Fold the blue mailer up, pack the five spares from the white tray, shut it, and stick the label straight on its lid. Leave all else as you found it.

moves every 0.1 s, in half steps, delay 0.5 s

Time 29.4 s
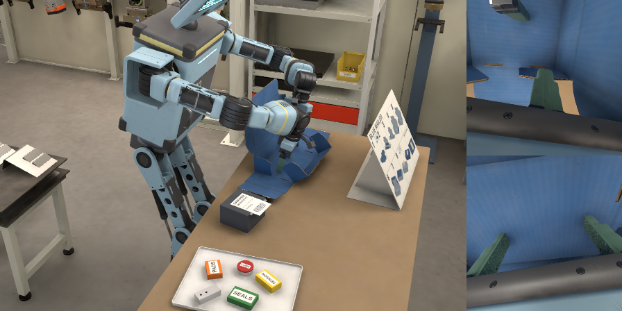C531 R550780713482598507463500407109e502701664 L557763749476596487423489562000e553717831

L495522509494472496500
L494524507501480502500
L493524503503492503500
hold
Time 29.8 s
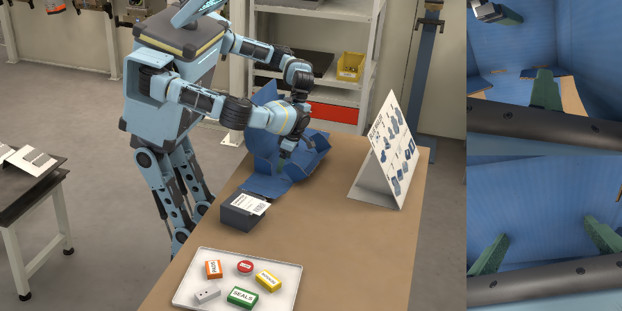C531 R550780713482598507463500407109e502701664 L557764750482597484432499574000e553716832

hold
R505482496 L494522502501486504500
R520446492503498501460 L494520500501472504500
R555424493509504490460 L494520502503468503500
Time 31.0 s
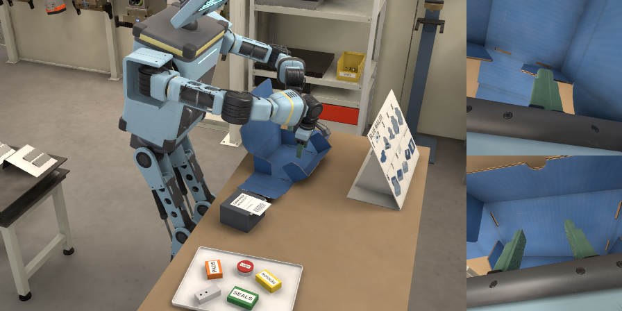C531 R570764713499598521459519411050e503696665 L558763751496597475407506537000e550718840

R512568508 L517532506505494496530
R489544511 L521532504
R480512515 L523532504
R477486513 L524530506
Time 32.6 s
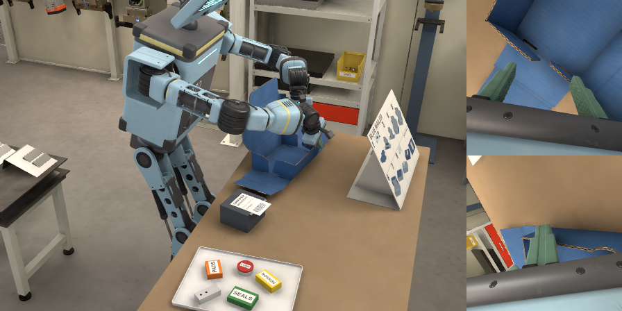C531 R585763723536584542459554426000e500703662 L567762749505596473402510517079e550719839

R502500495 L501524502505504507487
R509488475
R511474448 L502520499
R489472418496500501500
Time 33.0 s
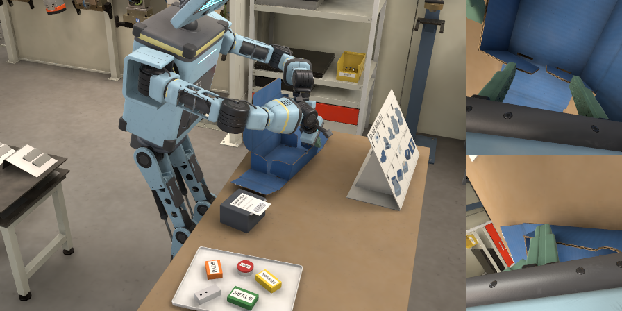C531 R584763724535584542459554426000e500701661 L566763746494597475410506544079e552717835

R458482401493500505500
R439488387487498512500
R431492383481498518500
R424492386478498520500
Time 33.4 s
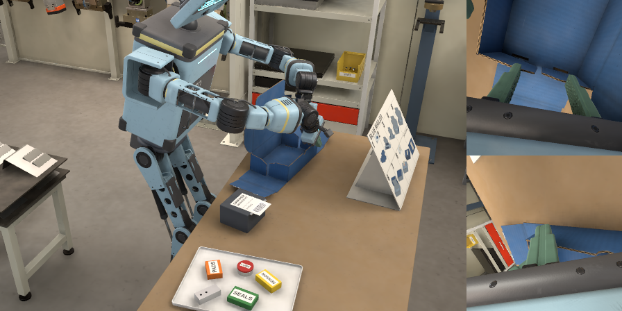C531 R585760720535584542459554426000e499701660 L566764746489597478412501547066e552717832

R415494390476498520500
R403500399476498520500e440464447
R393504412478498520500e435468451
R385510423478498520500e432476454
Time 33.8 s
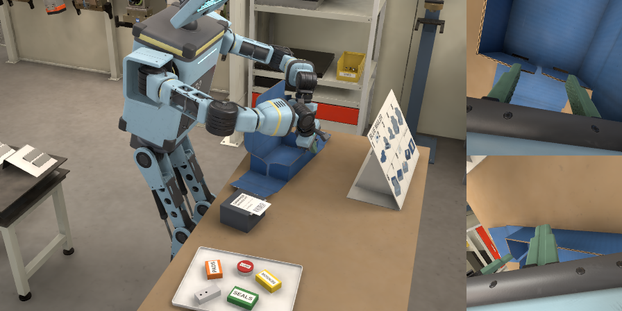C531 R575756698530588536457546423000e491696647 L566764746489597478412501547066e553717832

R382514431476496520500e432480460
R381530434476498520500e435492466
R388536431480498519500e432498469
R407542436488498513500
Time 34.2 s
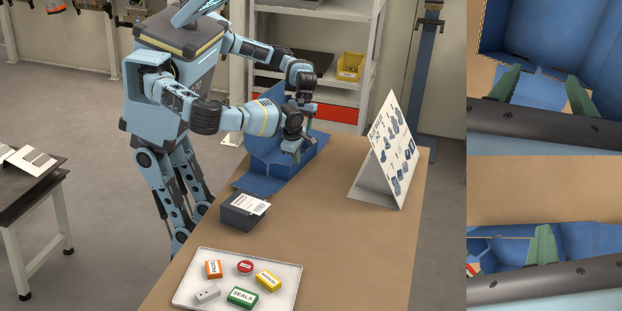C531 R555755676517596520452526416000e478689635 L566764746489597478412501547066e553717832

R432538448
R463526472
R490510491
hold
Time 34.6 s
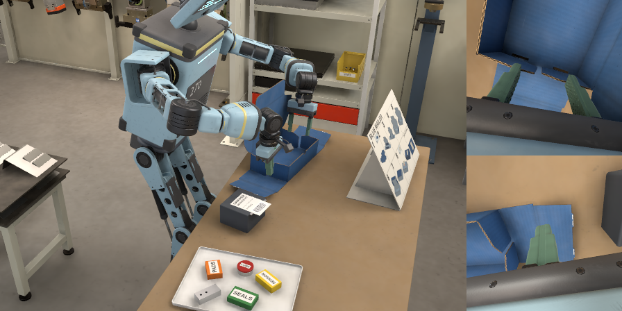C531 R530759661504600504451505413000e462685626 L566764746489597478412501547066e553717832

hold
R502502499
hold
R504504499
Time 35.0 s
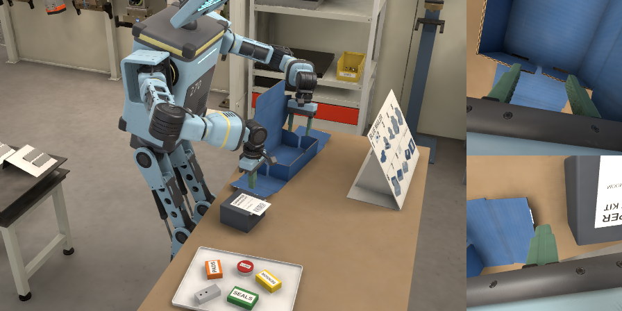C531 R517765652500600501452501412000e450687621 L566764746489597478412501547066e552717832

hold
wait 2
R484510509500510500500
R467522520500516500500
R464538523500512500500
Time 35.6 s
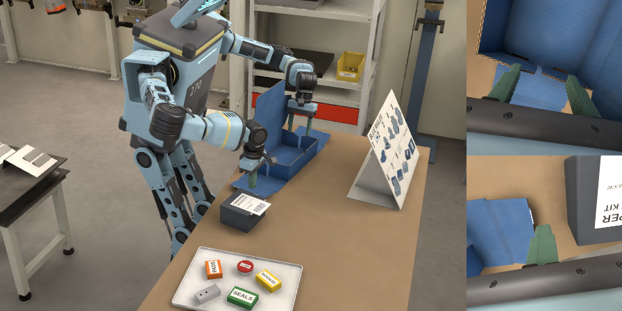C531 R517766652500600500452500412000e450687621 L566764746489597478412501547066e552717832

R472550522504504499500
R488552518507500495500
R502544514510500494500
R513522516513500490500
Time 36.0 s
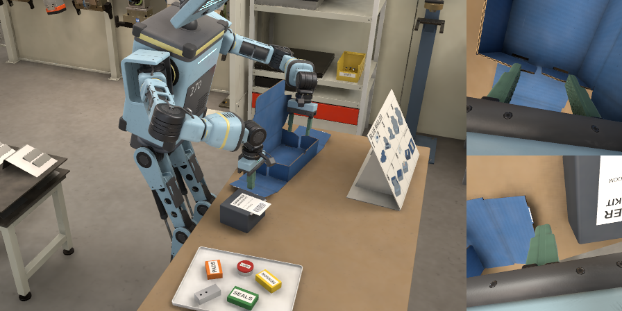C531 R515767653500600500448500415000e450688621 L566764746489597478412501547066e552717832

R516494519515500490500
R518472523515500490500e490490497
R523460530517500489500e492482497
R529454540523500487500e490490497
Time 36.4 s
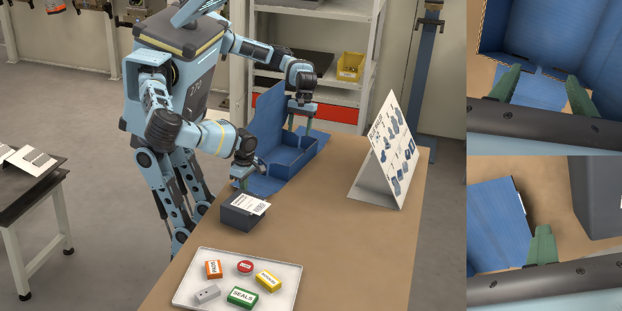C531 R511777658503600504445505416000e447692621 L566764746489597478412501547066e552717832

R532452547524500484500
R534450551517500489500
R537446554
R539444553491500506500
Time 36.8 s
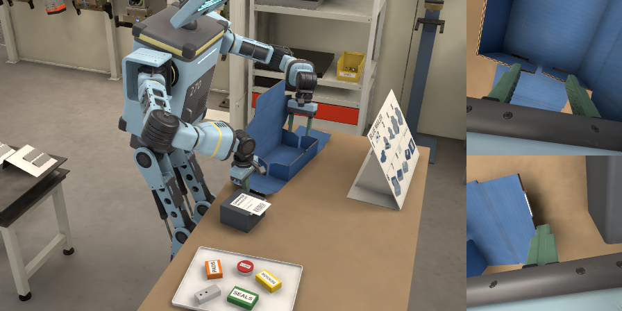C531 R513775662510598514446517418000e445693620 L566764746490597478412501547065e553717832

R535444550477500513522
R531450544473500518500
R526458537473500519540e593456542
R525468535476500516531
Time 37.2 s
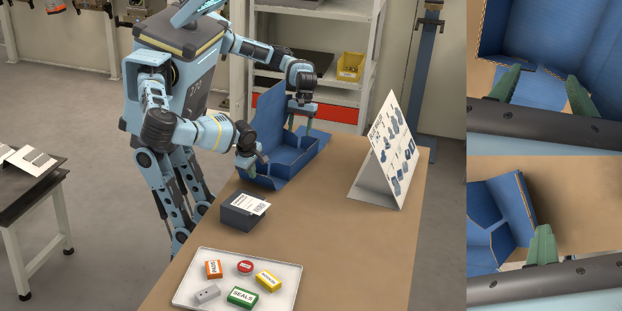C531 R519764671518595527448533421000e444691620 L566764746489597478412501547066e553717832

R528476538479500513540
R532492543486500508500
R535506549495500504500
R532522547505500507500
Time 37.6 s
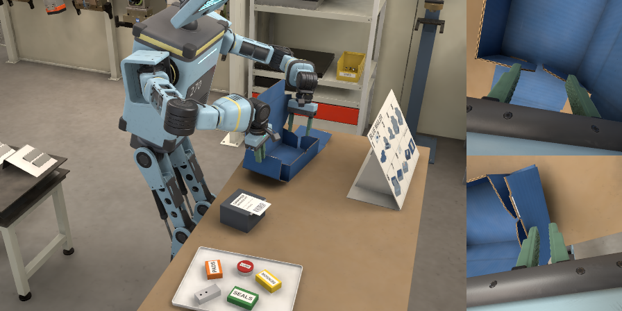C531 R526753681508599512445515418022e460684625 L566764746489597478412500547065e553717832

R529532544510500513504
R523546536513500521500
R516558528517500526500
R504568516518500529500
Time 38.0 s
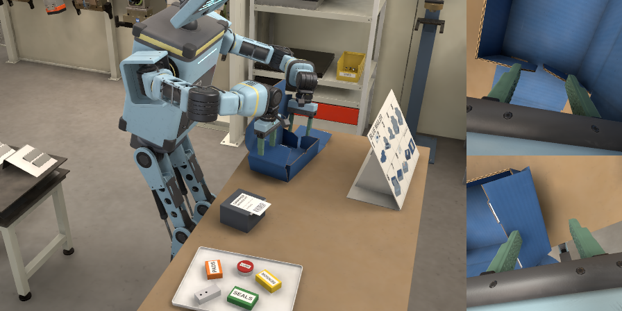C531 R532749690500600500445500417069e477678634 L566764746489597478412501547065e553717832

R496570506520500529495
R488564498520500529500
R485554491517500526484
R486542486512500519500
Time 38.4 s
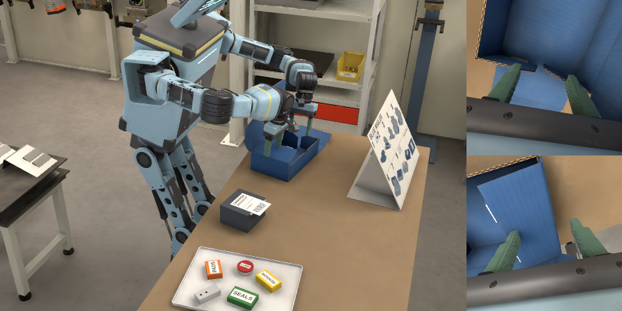C531 R537757698488599508445500417073e487684642 L566764746489597478412501547066e553717832

R486532486507500512481
R489518489
R494508490499500503479
R493504488498500501500
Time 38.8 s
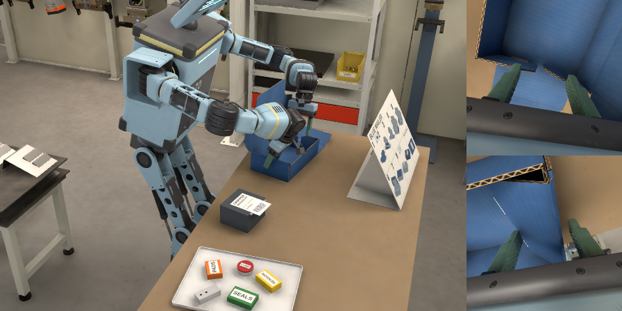C531 R536770699468592522445501417062e491697647 L566764746489597478412501547065e553717832

R494502485498500501490
R495500487498500501490 L499514503
R496498489498500501490
R499498492497500499491
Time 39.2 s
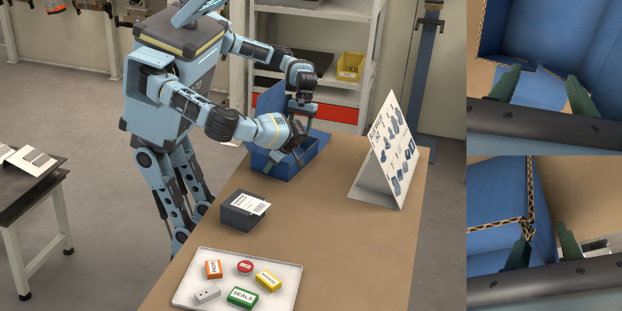C531 R534775698461588527445501417031e490702648 L566764746489597478412501547065e553717832

R500500496497500499492
R503500497499500498493
R503500497500500500494
R501498497500500500494
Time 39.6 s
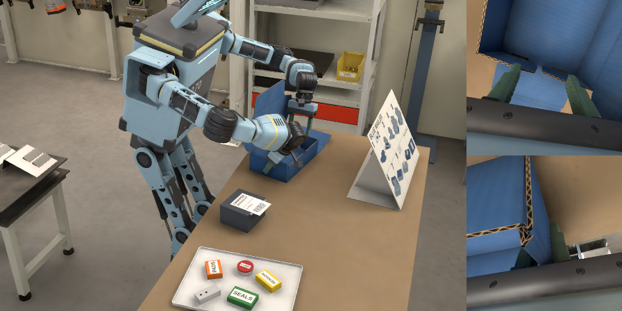C531 R532776696460588527445500417017e489703647 L566764746489597478412501547066e553717832

R502498499498500501494
R502500499498500501495
hold
hold
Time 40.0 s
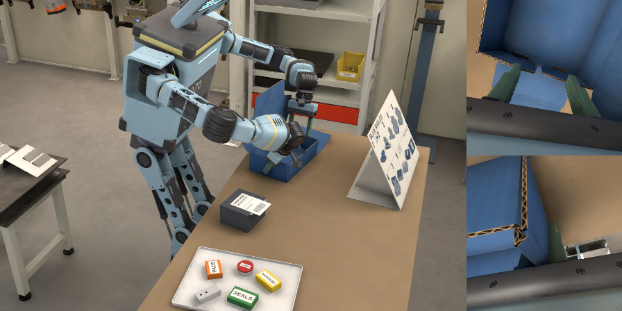C531 R532776695461588526445501416011e489702646 L566764746489597478411501546066e553717832

hold
R503514501501500497504
R503528501
R503536501
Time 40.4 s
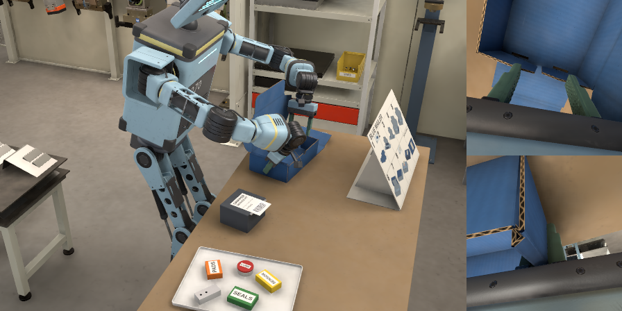C531 R532776695460588526445500416009e489702646 L566764746489597478411501546066e553717832

R503542501
R501542502
R499540503
hold
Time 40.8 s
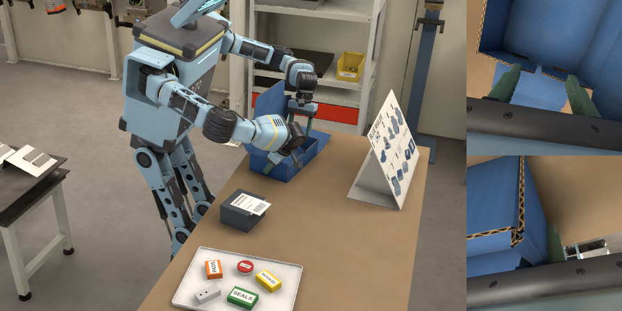C531 R532776695461588526445500416009e489703646 L566764746489597478411501546066e553717832

R497532503506502509500
R498518505506502509500e505508507
R498504505
R498502505
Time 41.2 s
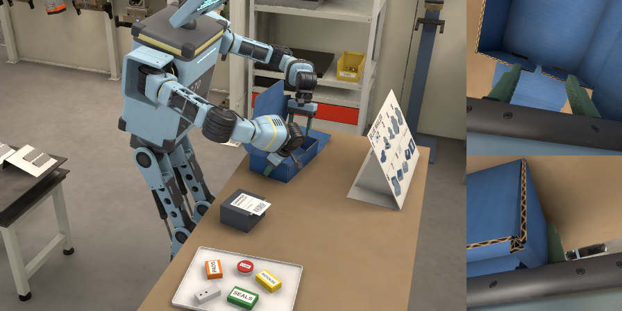C531 R533778694464590524445500416010e489703647 L566764746489597478412501547065e552717832

R498500505
hold
hold
R500502504505502507490 L514490507502510499500
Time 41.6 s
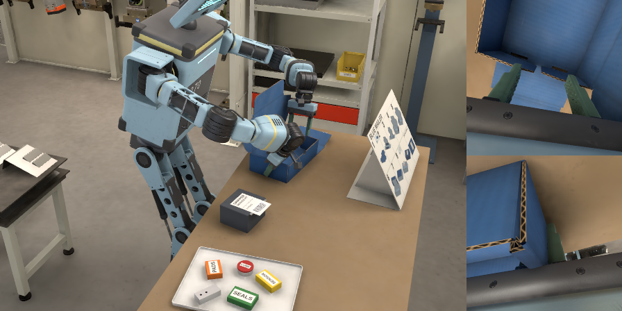C531 R533779694464590523445500416009e489703647 L566764746489597478412500547065e553717832

L529470514503524497460
L549470530503552490460
R496504501 L558484548503578486460
L560500562505590485460
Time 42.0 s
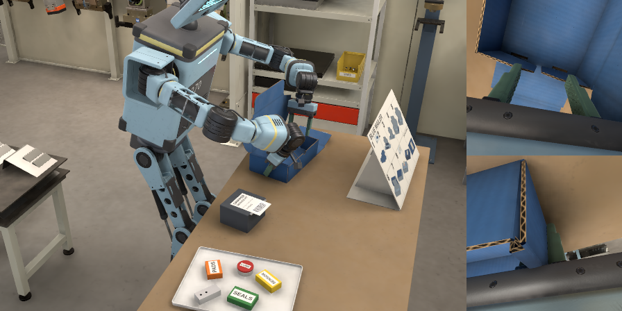C531 R533778694463590524445500416009e489702646 L566764746489597478411500547065e553717832

L554510571505594485466
L548520578504598483500
L540526583506600483500e493486542
L534532583506600483500e491486547
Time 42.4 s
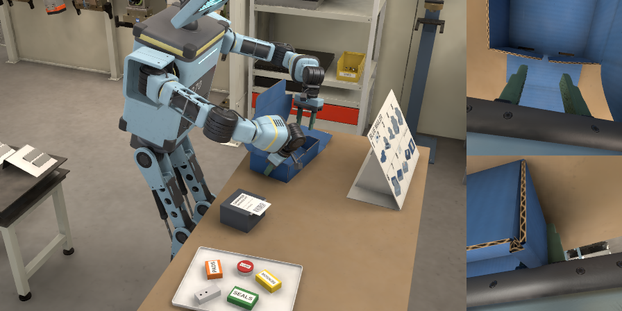C531 R533778695462589526444500417009e489702647 L573759751488598483428503570041e554713831

L532532580504596483500
L526530569504582488500
L514516540503548492500
L505506513
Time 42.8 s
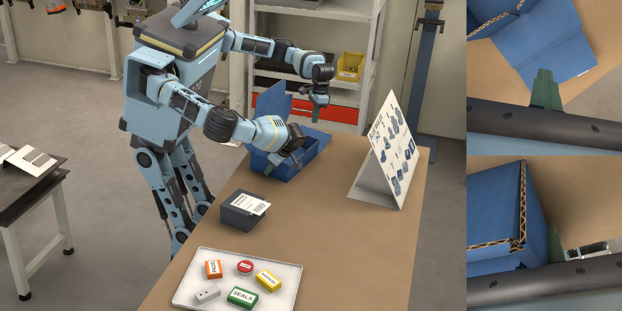C531 R533778695462589526444500417009e489702647 L585761766491599494491506599000e554709836

L500502500
L500502500500500500500
hold
hold
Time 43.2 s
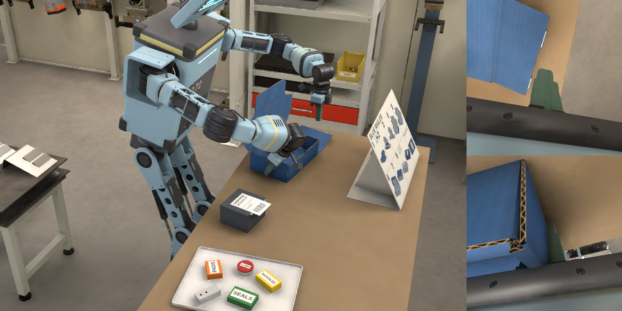C531 R533778695462589525444500417009e489702647 L591767782499600500553501585000e552707846

L503534497498500501500
L506564493497502503500
L500568489493502505500
L494546485490500506500
L489520483486500508500
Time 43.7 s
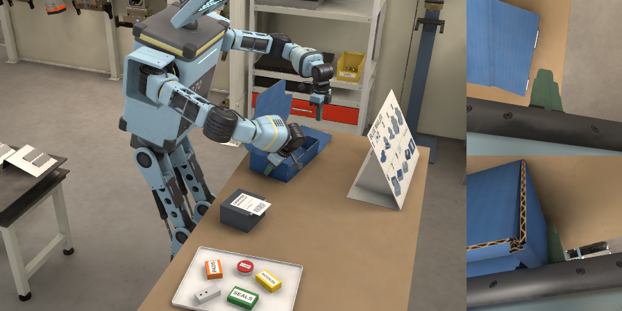C531 R533778695462589525445500417009e489702647 L591767782500600500555500583000e551707847

L487496479484500509500
L485474478485500510500
L482460471483500511500
L475454458480500515500
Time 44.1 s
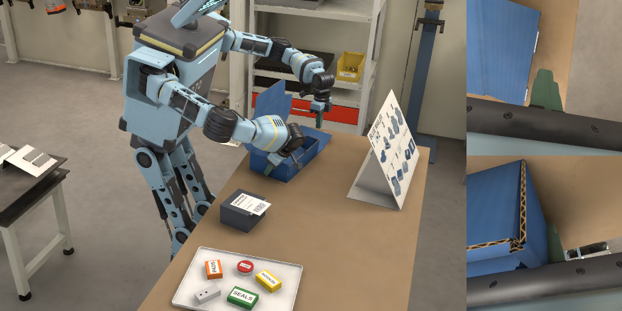C531 R533778695462589525445500417009e489702646 L592777781498600497556503583000e551712845

L469454450476500516500
L465452445481500512500e505492496
L465446445e510482487
L466444447509500494500
